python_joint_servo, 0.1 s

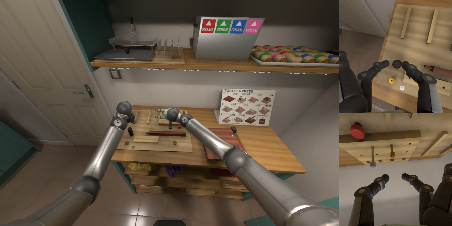R joints 48 10 -53 73 -15 -60 -22, 781 3 154, 76 8 -65, -5 100 6, 27, tips 0 -23 145, 23 102 129, 0 22 147, -23 103 129. L joints 29 15 -16 93 5 -93 103, 695 294 160, 46 24 -85, 15 -97 -20, 27, tips 0 23 145, 23 -102 129, 0 -22 147, -23 -101 131. Torso joints 852. Base. Head 0 41. Camera 144 11 726, 75 0 -66, 0 -100 1
right.servo_j([0.838, 0.177, -0.922, 1.283, -0.253, -1.041, -0.391])
right.gripper.move(0.027)
right.move_thumb(0.000, -0.023, 0.145)
right.move_index(0.023, 0.102, 0.129)
right.move_middle(0.000, 0.022, 0.147)
right.move_ring(-0.023, 0.103, 0.129)
left.servo_j([0.503, 0.259, -0.279, 1.629, 0.079, -1.627, 1.800])
left.gripper.move(0.027)
left.move_thumb(0.000, 0.023, 0.145)
left.move_index(0.023, -0.102, 0.129)
left.move_middle(0.000, -0.022, 0.147)
left.move_ring(-0.023, -0.101, 0.131)
torso.move(0.852)
base.move(0.000, 0.000, 0.000)
head.move(0.000, 0.717)

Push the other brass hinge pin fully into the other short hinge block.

right.servo_j([0.847, 0.164, -0.930, 1.260, -0.248, -1.037, -0.394])
right.move_index(0.023, 0.103, 0.129)
right.move_middle(0.000, 0.021, 0.147)
right.move_ring(-0.023, 0.102, 0.129)
left.servo_j([0.502, 0.255, -0.264, 1.617, 0.075, -1.616, 1.790])
left.move_thumb(0.000, 0.024, 0.145)
left.move_index(0.023, -0.102, 0.130)
left.move_ring(-0.023, -0.104, 0.128)
base.move(-0.001, -0.003, -0.001)
